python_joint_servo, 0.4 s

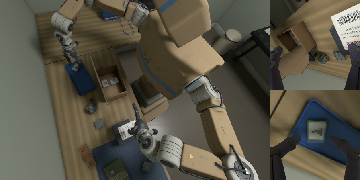R joints 114 43 -125 83 -61 16 10, 488 -368 52, 15 9 -98, -52 85 0, 55, tips 0 -36 146, 0 36 147. L joints 122 55 -109 115 -52 36 40, 353 183 173, -8 -60 -80, 55 64 -53, 126, tips 0 75 146, 0 -74 147. Torso joints 422. Base. Camera 440 237 828, -27 -26 -93, -85 52 10
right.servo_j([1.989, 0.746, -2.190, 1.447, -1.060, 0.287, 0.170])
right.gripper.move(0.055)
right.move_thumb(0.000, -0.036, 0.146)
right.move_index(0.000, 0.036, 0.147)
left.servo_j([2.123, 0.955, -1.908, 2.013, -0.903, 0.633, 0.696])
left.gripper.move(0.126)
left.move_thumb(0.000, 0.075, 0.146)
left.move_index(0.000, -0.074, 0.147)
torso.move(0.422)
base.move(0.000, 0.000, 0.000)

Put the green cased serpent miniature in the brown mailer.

right.servo_j([1.926, 0.739, -2.185, 1.439, -1.014, 0.241, 0.179])
right.gripper.move(0.025)
right.move_thumb(0.000, -0.022, 0.144)
right.move_index(0.000, 0.020, 0.145)
